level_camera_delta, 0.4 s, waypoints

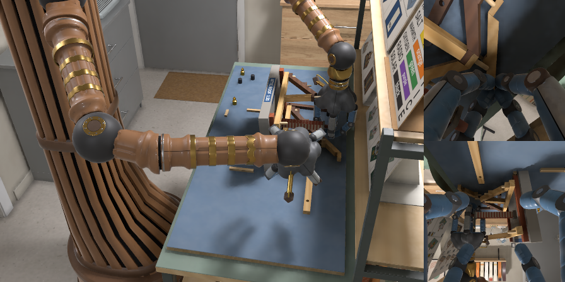R 183 843 1017, 17 67 72, -58 -53 62, 100, tips 0 -60 179, 60 0 178, 0 60 179, -60 0 178. L 349 972 1286, 0 100 0, 32 0 95, 7, tips 0 14 177, 12 0 176, 0 -12 176, -13 1 176. Base. Camera 1052, -3 61 79, 100 5 0

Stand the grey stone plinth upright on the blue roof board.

R500500500500500500501t500500500i500500500m500500500r500500500 L501500499500499499504t500501501i504500502m500497502r497499503
